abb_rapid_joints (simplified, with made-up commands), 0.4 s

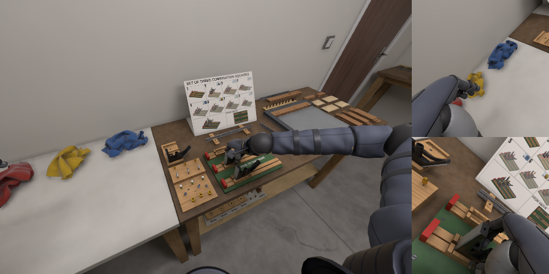R joints 90 62 -113 117 41 -47 68, 520 -237 37, 2 2 -100, 98 18 3, 27, tips 14 26 125, 23 67 125, 6 68 125, -10 41 60, -22 41 54. L joints 100 96 -64 132 91 -87 37, 371 371 306, 0 0 -100, -100 0 0, 96, tips 15 12 123, 21 -106 124, 4 -106 125, -13 -107 122, -28 -104 102. Torso joints 711. Base. Camera 131 -20 567, 72 -18 -68, -24 -97 0
T_ROB_R: MoveAbsJ [90.0,61.7,-113.4,117.0,41.3,-46.9,67.9], v10, fine, tool0;
T_ROB_R: g_MoveTo 27.2;
T_ROB_R: Set_thumb [14.2,25.6,124.6];
T_ROB_R: Set_index [23.4,67.4,125.5];
T_ROB_R: Set_middle [5.9,68.3,125.2];
T_ROB_R: Set_ring [-9.9,41.0,60.0];
T_ROB_R: Set_little [-22.0,41.0,54.2];
T_ROB_L: MoveAbsJ [100.4,96.2,-64.4,132.3,91.5,-87.4,36.7], v10, fine, tool0;
T_ROB_L: g_MoveTo 96.0;
T_ROB_L: Set_thumb [15.1,12.0,123.1];
T_ROB_L: Set_index [21.1,-105.7,124.2];
T_ROB_L: Set_middle [4.0,-106.2,125.3];
T_ROB_L: Set_ring [-12.5,-106.9,121.5];
T_ROB_L: Set_little [-28.1,-104.4,102.2];
Set_torso [711.3];
Set_base [0.0,0.0,0.0];

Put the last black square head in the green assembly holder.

T_ROB_R: MoveAbsJ [94.7,63.2,-111.5,119.4,48.1,-50.3,63.8], v100, fine, tool0;
T_ROB_R: g_MoveTo 25.0;
T_ROB_R: Set_thumb [15.2,26.9,124.7];
T_ROB_R: Set_index [23.4,67.9,125.6];
T_ROB_R: Set_middle [5.9,67.2,125.2];
T_ROB_R: Set_ring [-9.8,40.6,65.3];
T_ROB_R: Set_little [-21.1,39.3,58.5];
T_ROB_L: MoveAbsJ [100.4,96.3,-64.4,132.3,91.5,-87.4,36.7], v10, fine, tool0;
